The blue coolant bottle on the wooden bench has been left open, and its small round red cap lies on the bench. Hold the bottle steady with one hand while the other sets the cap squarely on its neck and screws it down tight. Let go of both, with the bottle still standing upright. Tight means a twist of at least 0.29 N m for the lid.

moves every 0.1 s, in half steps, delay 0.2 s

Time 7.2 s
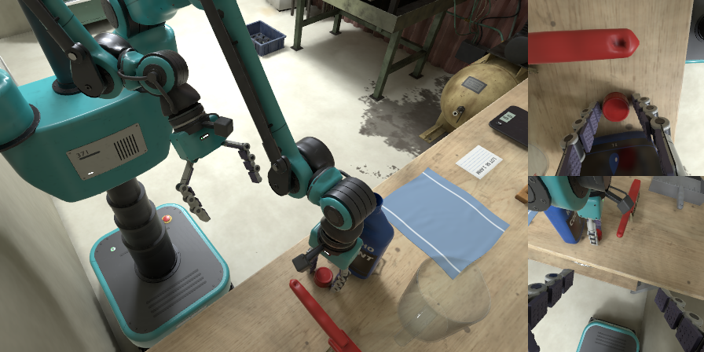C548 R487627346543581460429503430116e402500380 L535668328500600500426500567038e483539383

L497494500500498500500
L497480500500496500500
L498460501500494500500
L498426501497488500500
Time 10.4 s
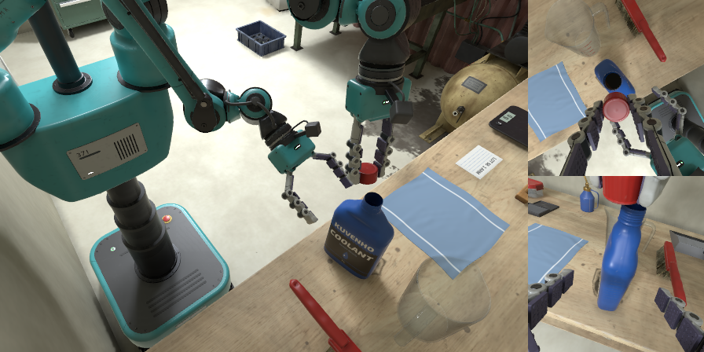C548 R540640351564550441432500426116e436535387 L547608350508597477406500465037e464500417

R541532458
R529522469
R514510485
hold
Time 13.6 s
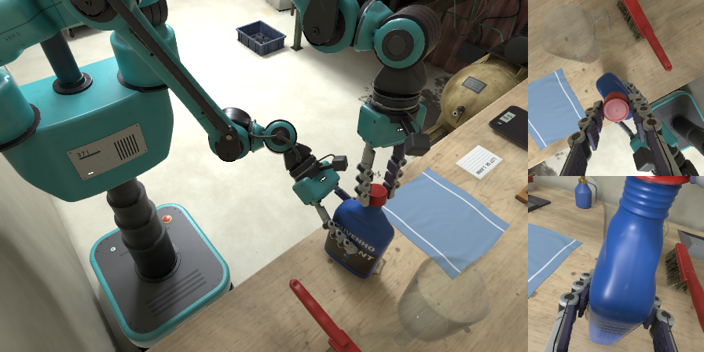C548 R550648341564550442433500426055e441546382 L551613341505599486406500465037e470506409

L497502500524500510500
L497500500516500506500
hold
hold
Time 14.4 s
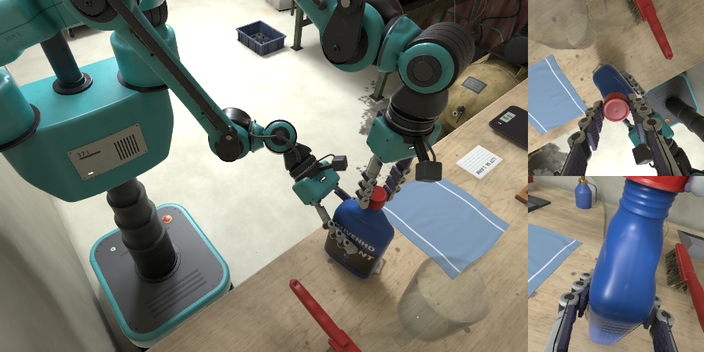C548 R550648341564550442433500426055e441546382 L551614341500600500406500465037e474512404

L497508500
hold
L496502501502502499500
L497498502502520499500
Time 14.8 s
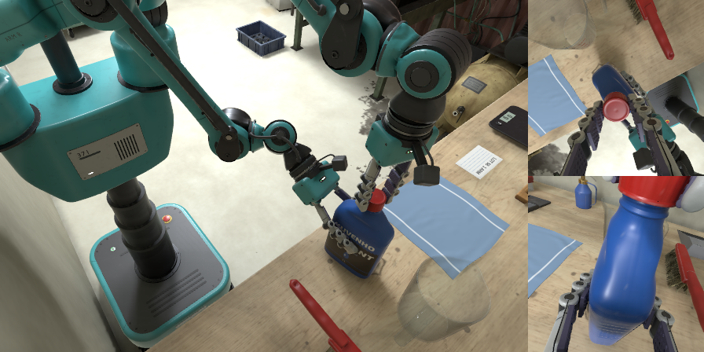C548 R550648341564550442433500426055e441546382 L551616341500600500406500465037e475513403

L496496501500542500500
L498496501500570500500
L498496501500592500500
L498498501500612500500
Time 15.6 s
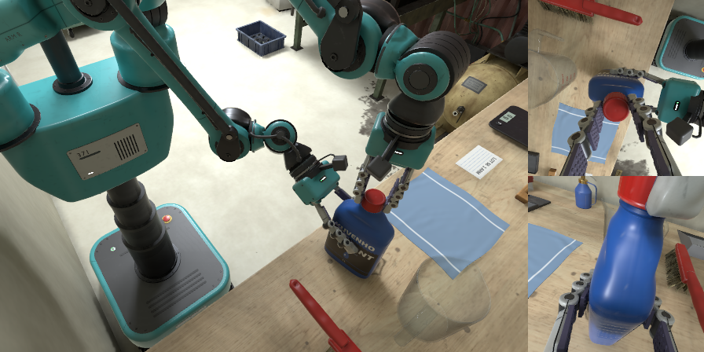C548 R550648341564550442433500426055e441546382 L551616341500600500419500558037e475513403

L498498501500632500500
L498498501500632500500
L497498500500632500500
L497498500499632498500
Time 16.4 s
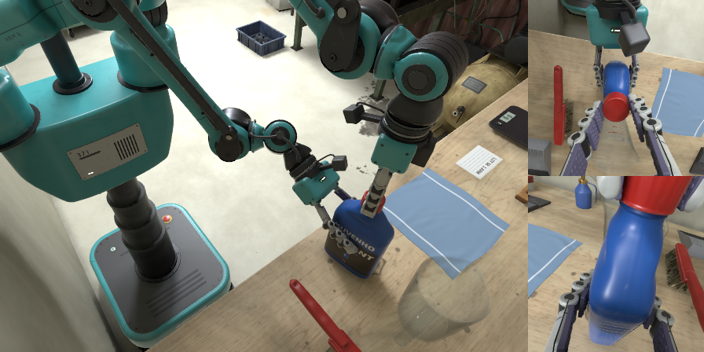C548 R550648341564550442433500426055e441546382 L551616341500600500573500568037e475513403

L497498500500634500500
L497498500500632500500
L497498500500630500500
L497498500500622500500
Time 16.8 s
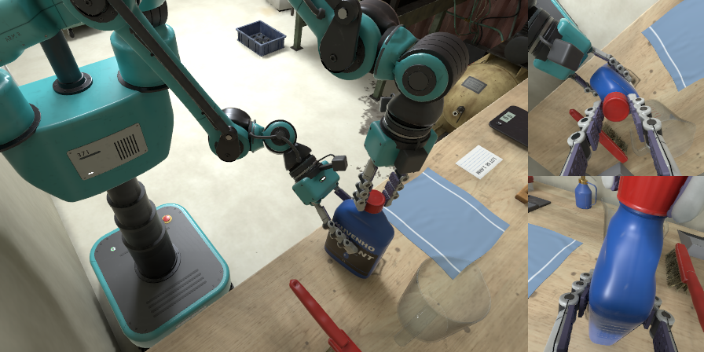C548 R550648341564550442433500426055e441546382 L551617341500600500600500501037e475513403

L497498500500612500500
L497498500500598500500
L497498500500586500500
L497498500500570500500
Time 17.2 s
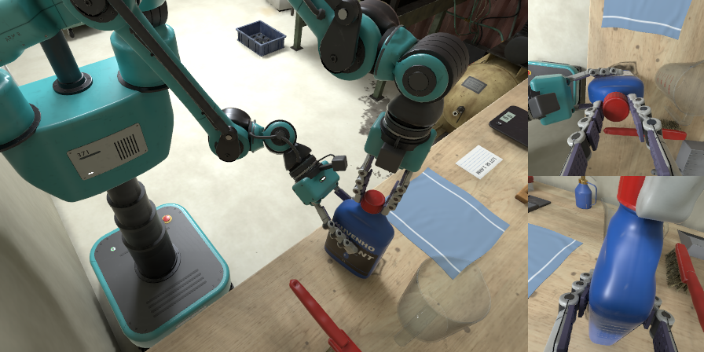C548 R550648341564550442433500426055e441546382 L551617341500600500571500430037e475513403

L497498500500558500500
L497498500500546500500
L497498500500536500500
L497498500500522500500
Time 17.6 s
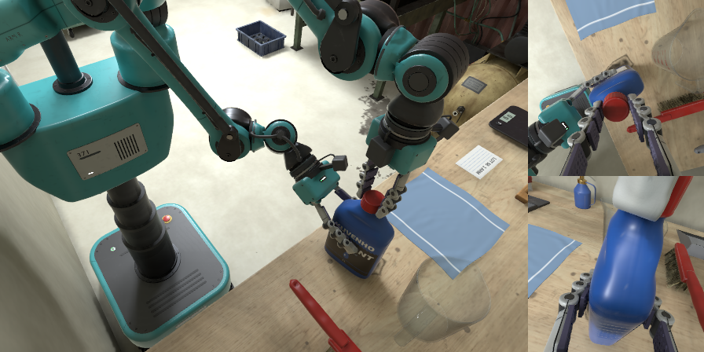C548 R550648341563550441432500427055e441546382 L551617341500600500546500411037e475513403

hold
hold
hold
R496496501500496500540 L496498501500504500540
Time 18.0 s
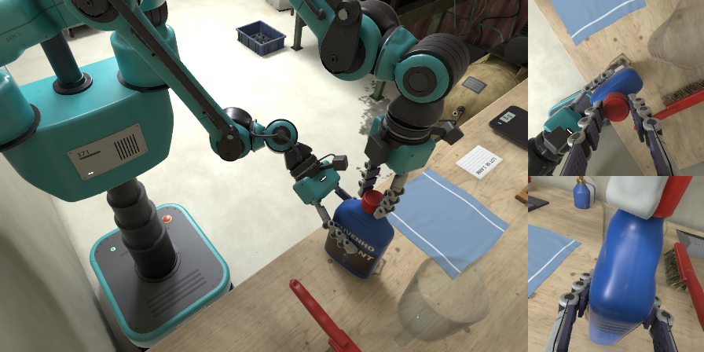C548 R550648341563550441432500427055e441546383 L551617341500600500538500408037e475513403

R496496501500496500540 L496498501500504500540
R496496501500496500540 L497498500500504500540
R497496500500498500540 L497496500500502500539
R498496501500500500534
R498496501
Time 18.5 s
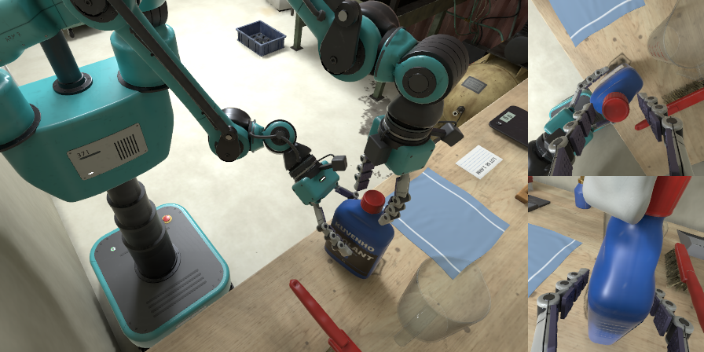C548 R550648341564550442433500426095e441546382 L551617341500600500537500407084e475513403

hold
hold
R491492504 L494486502
R480484514 L492470503
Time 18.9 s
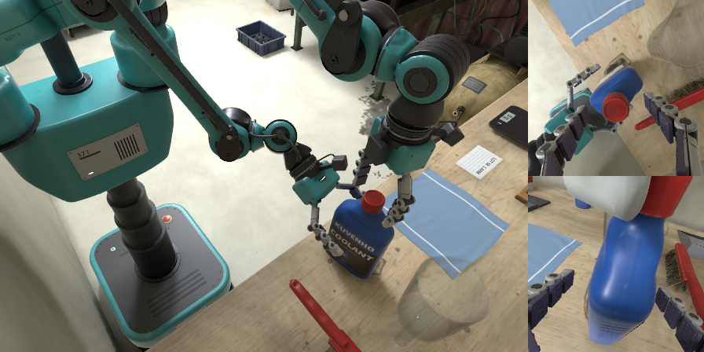C548 R550648341564550442433500426116e441546382 L551617341500600500537500407084e475513403

R462468532 L487444509
R440450553 L477414516
R426438568 L474406521
R419434575 L472422520
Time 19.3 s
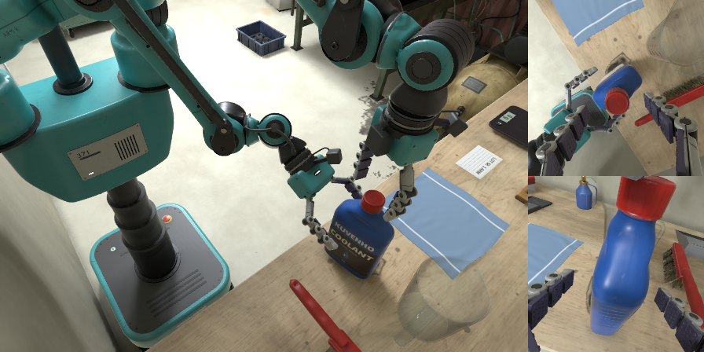C548 R545644346564550442433500426116e438539385 L549609342500600500537500407084e472509406

R428442564 L480450514
R445458547
R467472526500500500500
R485486513
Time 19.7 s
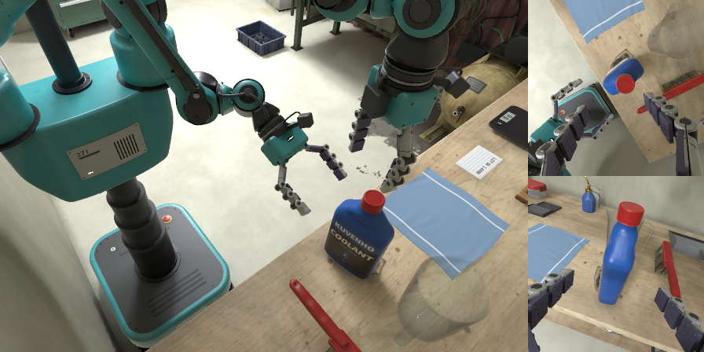C548 R531633359564550442433500426116e431527391 L546598345500600500537500407084e467504410

hold
hold
R496496501
hold
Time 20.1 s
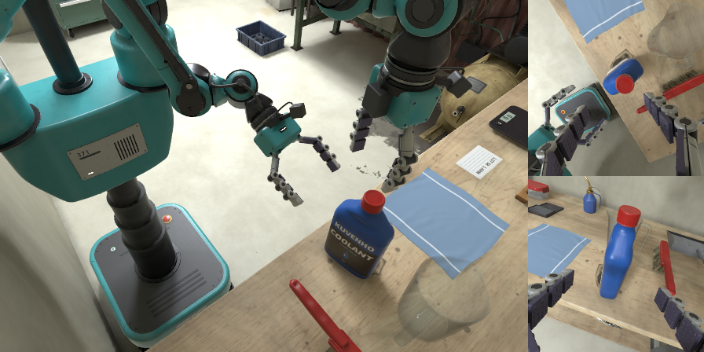C548 R530632360564550442433500426116e430525392 L546598345500600500537500407084e467504410

L496496501
R497496500
R496494501
R494492499
hold
R496496501
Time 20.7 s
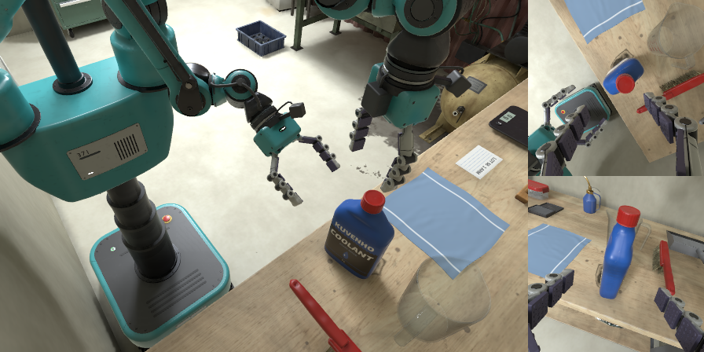C548 R530632360564550442433500426116e429525392 L546598345500600500537500407084e467504410

hold
hold
hold
hold
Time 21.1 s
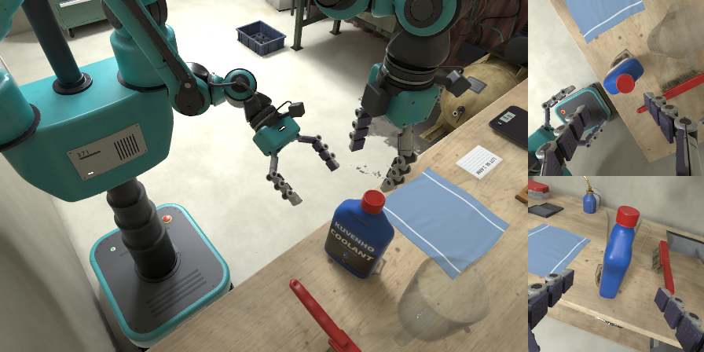C548 R530632360564550442433500426116e429525392 L546598345500600500537500407084e467504410

hold
hold
hold
hold
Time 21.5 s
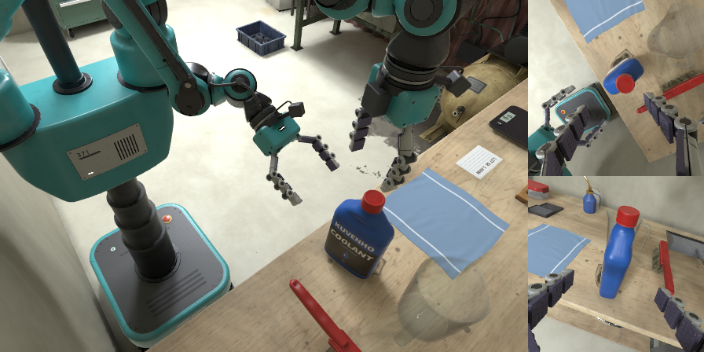C548 R530632360564550442433500426116e429525392 L546598345500600500537500407084e467504410

done
